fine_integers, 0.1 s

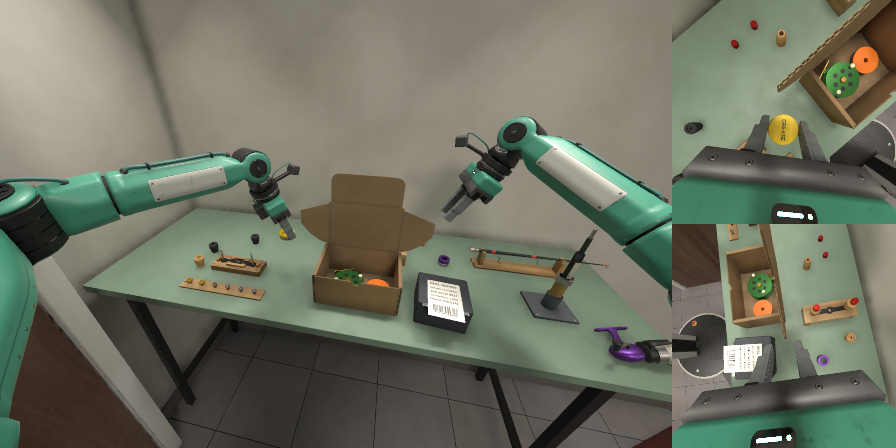R 735 -144 237, 1 49 -87, 100 -1 1, 30. L 700 268 153, 22 -26 -94, -77 -63 -1, 42. Base. Camera 135 29 532, 85 16 -51, 19 -98 1
73477,-14359,23652,-19443,-19328,-5121,3010,69953,26781,15289,26763,-12725,4784,4249,0,0,0

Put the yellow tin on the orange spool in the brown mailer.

73417,-14195,23658,-19495,-19354,-5111,3010,67866,23242,15757,25427,-14767,4602,3762,8,-10,-2
